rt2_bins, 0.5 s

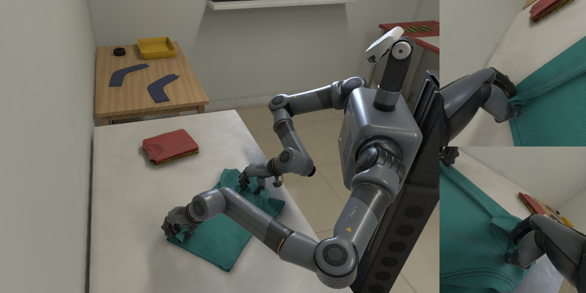R 426 48 806, 13 -5 -99, 94 -32 14, 29, tips 17 24 123, 26 70 124, 6 70 125, -15 69 121. L 615 297 805, 1 0 -100, -94 33 -1, 29, tips 17 -24 123, 26 -70 124, 6 -70 124, -15 -70 121. Base. Camera 368 1000 1671, 15 -80 -58, -98 -20 2

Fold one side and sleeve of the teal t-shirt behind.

0 126 129 128 128 128 128 175 128 128 128 128 128 128 128 128 128 128 128 128 127 128 128 128 128 128 177 128 128 128 128 128 128 128 128 128 128 128 128 128 128 128
